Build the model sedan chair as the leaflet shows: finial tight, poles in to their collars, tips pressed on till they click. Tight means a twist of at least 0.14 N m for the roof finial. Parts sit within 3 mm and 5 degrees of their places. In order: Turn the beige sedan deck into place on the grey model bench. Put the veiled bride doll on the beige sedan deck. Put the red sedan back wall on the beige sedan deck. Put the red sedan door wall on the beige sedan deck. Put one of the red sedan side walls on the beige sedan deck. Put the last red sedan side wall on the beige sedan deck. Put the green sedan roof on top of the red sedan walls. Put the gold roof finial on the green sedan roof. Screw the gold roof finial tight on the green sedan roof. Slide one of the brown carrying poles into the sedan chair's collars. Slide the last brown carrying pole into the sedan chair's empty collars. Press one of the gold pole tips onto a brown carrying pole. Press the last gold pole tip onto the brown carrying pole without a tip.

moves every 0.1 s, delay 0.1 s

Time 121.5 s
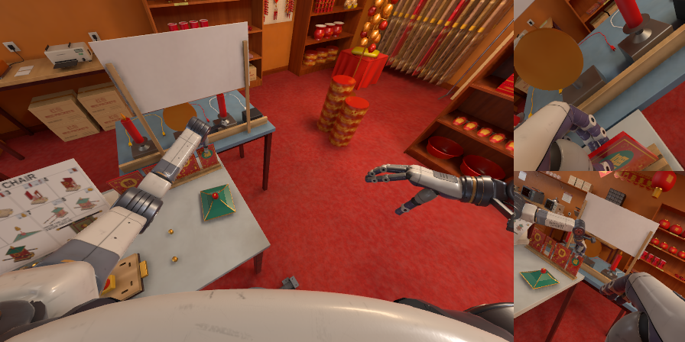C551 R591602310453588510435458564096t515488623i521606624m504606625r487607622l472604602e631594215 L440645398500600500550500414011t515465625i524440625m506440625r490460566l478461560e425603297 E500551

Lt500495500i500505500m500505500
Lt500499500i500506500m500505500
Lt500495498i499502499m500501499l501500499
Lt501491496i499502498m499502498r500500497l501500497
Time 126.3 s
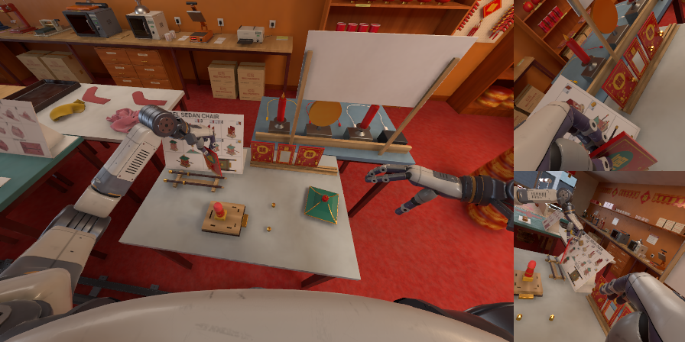C551 R592602310453588510435458563096t515488623i521606624m504606625r487607622l472604602e633594212 L457616365502600502440503420002t515462625i524445626m506445625r490458558l478459553e402600285 E500551

B502512538
B502509527
B502505516
Lm500503498
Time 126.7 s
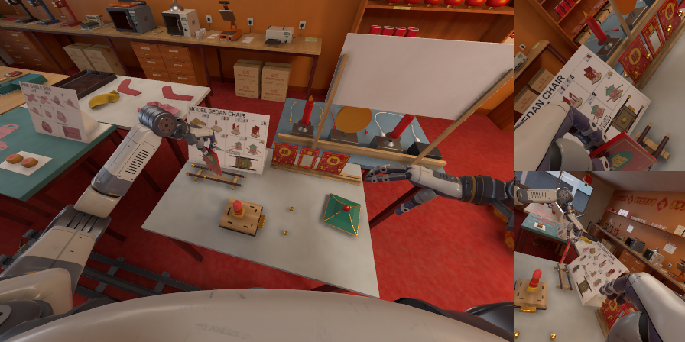C551 R591602310453588510435458564096t515488623i521606624m504606625r487607622l472604602e632594214 L457616365502600502440503420002t515462625i524445626m506445625r490458558l478459553e399600283 E500551

hold
hold
hold
hold
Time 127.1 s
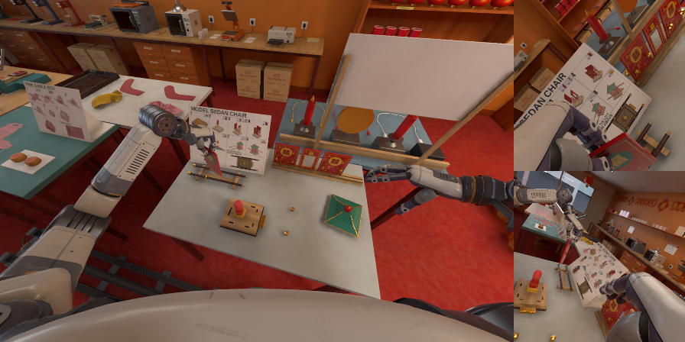C551 R591602310453587510435458564096t515488623i521606624m504606625r487607622l472604602e631594215 L457616365502600502440503420002t515462625i524445626m506445625r490458558l478459553e398600283 E500551

hold
L505505489500511500500
L511510478500523500500
L515514470500530500500
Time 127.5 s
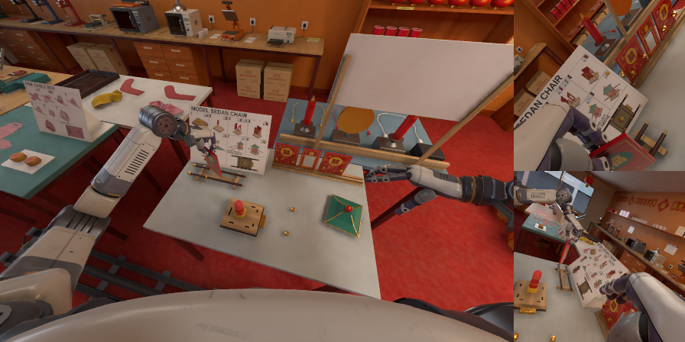C552 R591602310453588510435458564096t515488623i521606624m504606625r487607622l472604602e631594215 L458617363502600502433502425002t515462625i524445626m506445625r490458558l478459553e398600283 E500551

L515514470501530499500
L514514471500530499500
L514514471500530499500
L514514471500530500500
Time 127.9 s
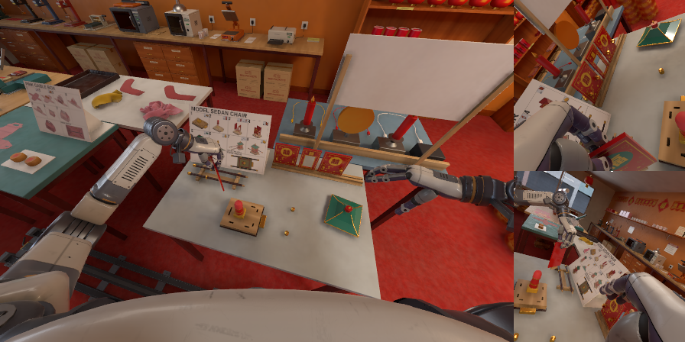C551 R591602310453587510435458564096t515488623i521606624m504606625r487607622l472604602e631594215 L464623351503600501409503458002t515462625i524445626m506444625r490458558l478459553e397602279 E500551

L515514471500530499500
L514514471500530499500
L514514472499529499500
L512516475499525500500
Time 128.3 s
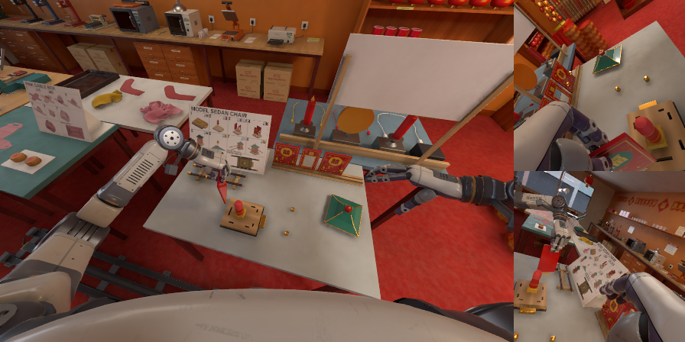C551 R591602310453587510435458564096t515488623i521606624m504606625r487607622l472604602e631594215 L470629339504600500400504502002t515462625i524445626m506444625r490458558l478459553e398603279 E500551

L511517480500521500500
L507517486500515500500
L505515490500510500500
L502511495499505500500
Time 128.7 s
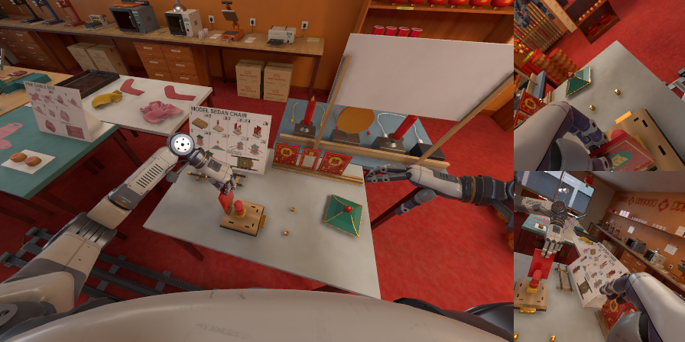C551 R591602310453588510435458564096t515488623i521606624m504606625r487607622l472604602e631594215 L473635333504600499403504523002t515462625i524445626m506444625r490458558l478459553e400605280 E500551

L501508498
Lt502491498i499505498m500504499
hold
hold
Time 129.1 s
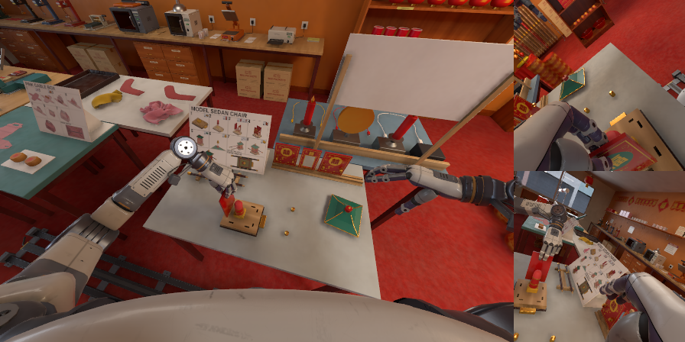C551 R591602310453588510435458564096t515488623i521606624m504606625r487607622l472604602e631594215 L474638332504600498403504526002t515462625i524445626m506444625r490458558l478459553e401606279 E500551

hold
L500502500500498502500
L501503500500496504500
L501504500
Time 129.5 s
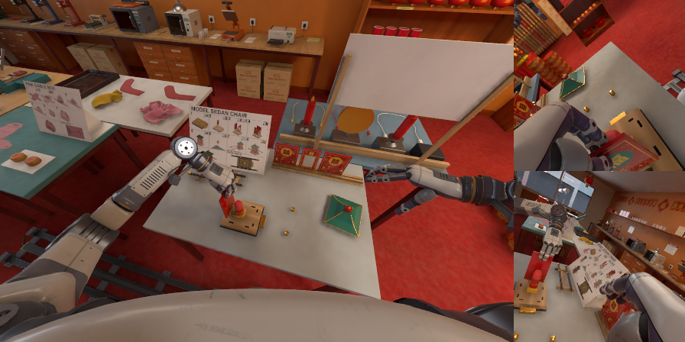C551 R591602310453588510435458564096t515488623i521606624m504606625r487607622l472604602e631594215 L474638332503600498403503524002t515462625i524445626m506444626r490458558l478459553e401606279 E500551

L501502500499498502500
hold
hold
L500500500
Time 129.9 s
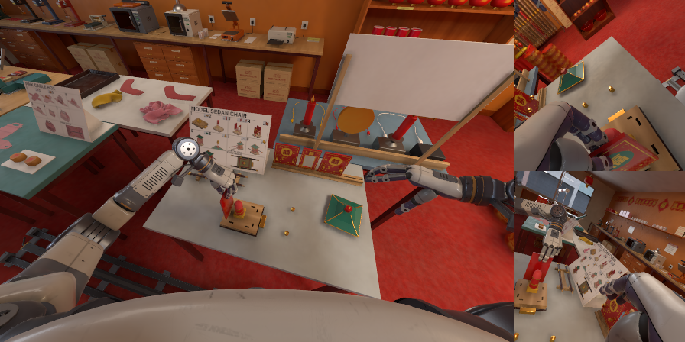C551 R591602310453588510435458564096t515488623i521606624m504606625r487607622l472604602e631594215 L474639332500600497402501522002t515462625i524445626m506444626r490458558l478459553e402606280 E500551

hold
hold
L501500500502501500500
L501500499503501500500
L500500499503501501500
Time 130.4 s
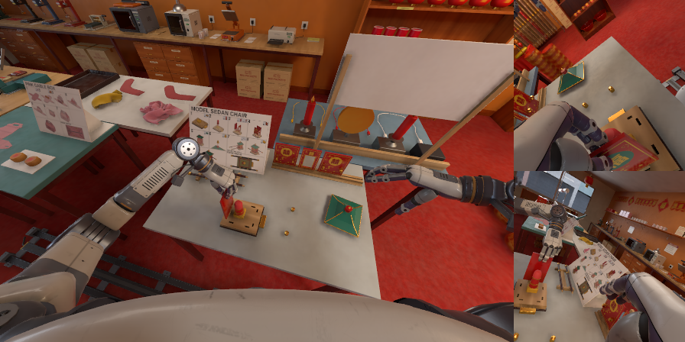C551 R591602310453588510435458564096t515488623i521606624m504606625r487607622l472604602e631594215 L474639332500600498402500522002t515462625i524445626m506444626r490458558l478459553e402606280 E500551

hold
L500500500
hold
hold
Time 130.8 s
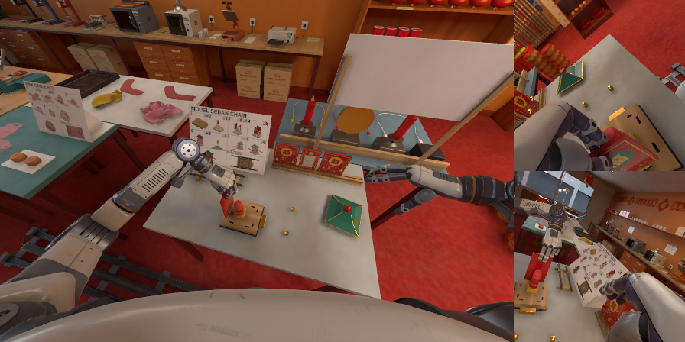C551 R591602310453588510435458564096t515488623i521606624m504606625r487607622l472604602e631594215 L474639332499600501403499523002t515462625i524445626m506444626r490458558l478459553e401606279 E500551

hold
L500500500
L500502500
L500504500501499500500
L500505500
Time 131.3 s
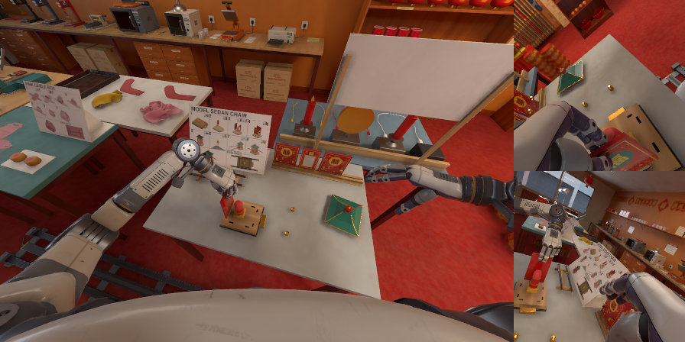C551 R591602310453588510435458564096t515488623i521606624m504606625r487607622l472604602e631594215 L474639332499600501403499523002t515462625i524445626m506444626r490458558l478459553e401606279 E500551

L499505500
L499505500
L500505500
L500505500
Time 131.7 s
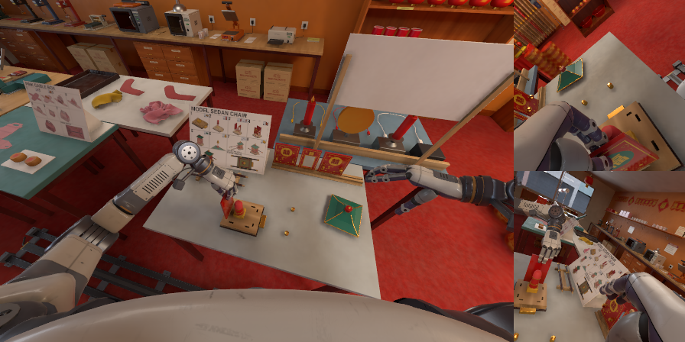C551 R591602310453588510435458564096t515488623i521606624m504606625r487607622l472604602e631594215 L474641332499600502402499522002t515462625i524445626m506444626r490458558l478459553e401607278 E500551

L500505500
L500505500
L500504500
hold
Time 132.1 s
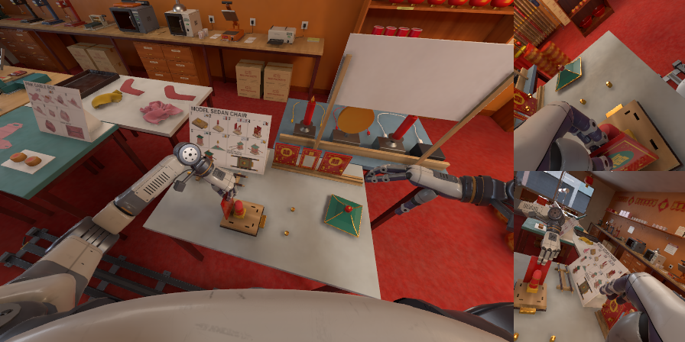C551 R591602310453588510435458564096t515488623i521606624m504606625r487607622l472604602e631594215 L474643332499600501402499522002t515462625i524445626m506444626r490458558l478459553e401607278 E500551

L500501500
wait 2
Lt501496499i500502499m500502499
Lt499500500i500500501m500501500
Lt500502500i500498500m500498500
Lt500504500i500496500m500495500
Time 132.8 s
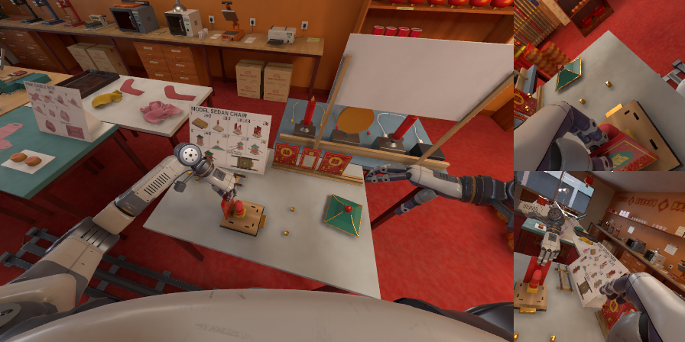C551 R591602310453587510435458564096t515488623i521606624m504606625r487607622l472604602e631594215 L474644332499600502402499522004t515463626i524444627m507444626r490458558l478459553e401607278 E500551

Lt500510499i500489500m500489499r500500502l500500502
Lt500511499i500489500r500500503
Lt500507499i500493499m500495500r500502506l501503503
Lt500502499i500498499l501502503
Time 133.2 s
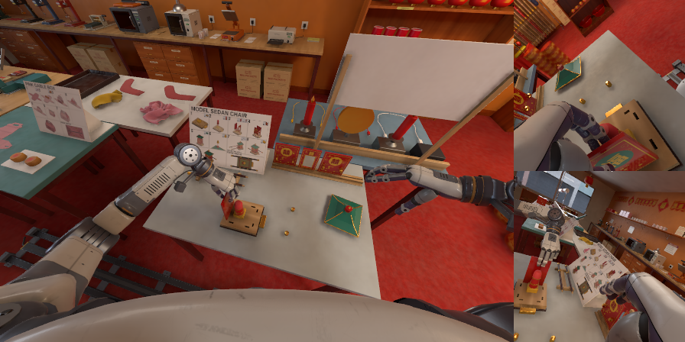C551 R591602310453587510435458564096t515488623i521606624m504606625r487607622l472604602e631594215 L474644332499600502402499522023t515472625i524434626m507434625r490458560l478459554e401608278 E500551

Ll501501504
Lr500500502
Lr500500502l500500502
Ll500500501
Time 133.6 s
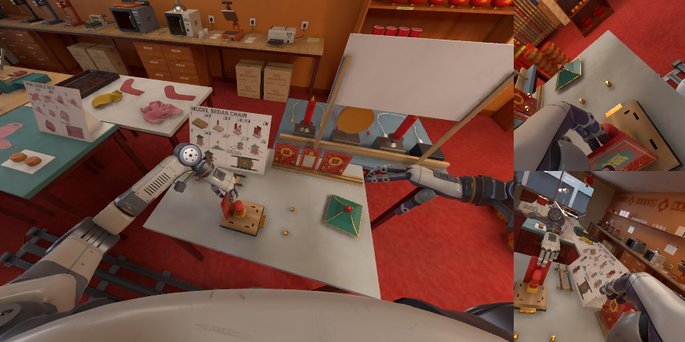C551 R591602310453588510435458564096t515488623i521606624m504606625r487607622l472604602e631594215 L474644332499600502402499522023t515472624i524434625m506434626r490460565l479461558e401608278 E500551

Ll500500501
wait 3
Ri501500500r500492501l500498501
Ri502500500m501500500r500462496l502480507
Rm502500500r502437471l505448498
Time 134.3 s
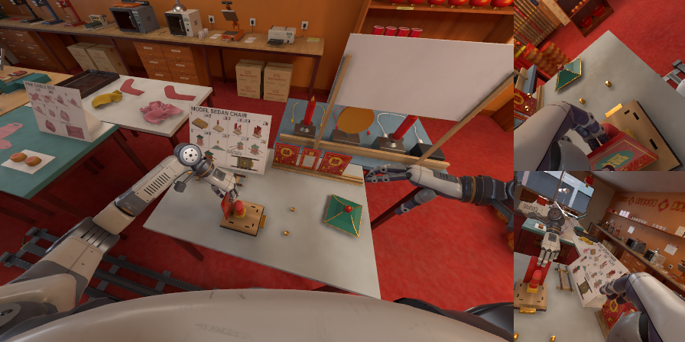C551 R591602310453588510435458564096t515488623i521606624m504606625r487605622l472604602e631594215 L474644332499600502402499522023t515472624i524434625m506434626r490460566l479461560e401608278 E500551

Ri502500500m502500500r502445450l507438471
Rr502472451l505457452
Rr501495472l502486460
Rl501499484
